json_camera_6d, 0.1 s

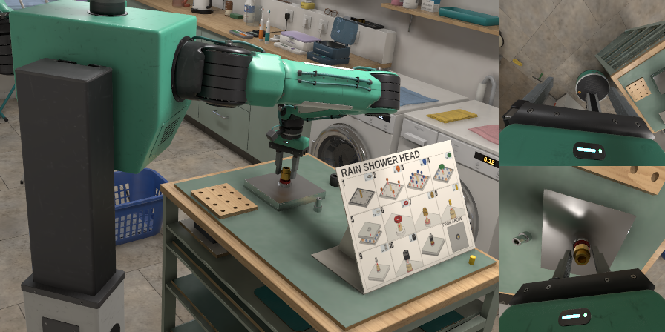R 111 19 1827, -8 91 40, -86 -27 44, 40. L -437 -393 1858, -7 91 41, 96 17 -22, 110. Base. Camera 837, 7 -91 -41
{"right": {"position": [0.111, 0.019, 1.827], "rotation": [-0.511, 0.312, -0.801, -0.856, -0.269, 0.441], "gripper": 0.040}, "left": {"position": [-0.437, -0.393, 1.858], "rotation": [0.266, -0.375, 0.888, 0.961, 0.172, -0.215], "gripper": 0.110}, "base": [0.000, 0.000, 0.000]}

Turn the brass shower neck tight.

{"right": {"position": [0.112, 0.019, 1.827], "rotation": [-0.511, 0.311, -0.801, -0.856, -0.269, 0.442], "gripper": 0.029}, "left": {"position": [-0.437, -0.393, 1.858], "rotation": [0.266, -0.375, 0.888, 0.961, 0.173, -0.215], "gripper": 0.110}, "base": [0.000, 0.000, 0.000]}
